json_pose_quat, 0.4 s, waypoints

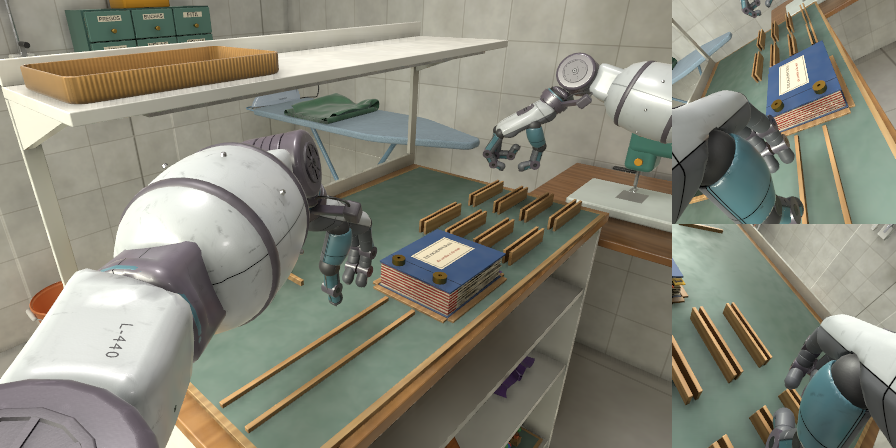R 928 -432 125, 0 0 -100, 75 66 0, 14, tips 24 34 133, 26 82 135, 9 54 93. L 764 168 111, 0 0 -100, -44 90 0, 40, tips 22 -28 153, 34 -88 155, 9 -88 155. Base. Camera 236 527 519, 76 -49 -43, -55 -83 -2
{"right": {"position": [0.928, -0.432, 0.125], "rotation": [0.002, 0.410, 0.912, 0.001], "gripper": 0.014, "thumb": [0.024, 0.034, 0.133], "index": [0.026, 0.082, 0.135], "middle": [0.009, 0.054, 0.093]}, "left": {"position": [0.764, 0.168, 0.111], "rotation": [0.000, 0.227, -0.974, 0.001], "gripper": 0.040, "thumb": [0.022, -0.028, 0.153], "index": [0.034, -0.088, 0.155], "middle": [0.009, -0.088, 0.155]}, "base": [0.000, 0.000, 0.000]}

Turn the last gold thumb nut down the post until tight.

{"done": true}
